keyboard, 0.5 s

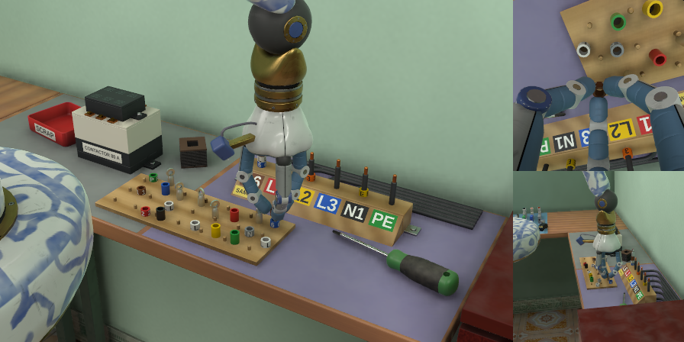R 29 477 772, 0 100 0, -18 0 98, 10, tips 0 -12 147, 12 7 147, -11 7 147. Base. Camera 1243, 0 48 88, 100 -1 0

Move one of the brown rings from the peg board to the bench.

> a4 r25 w38 q19 x10
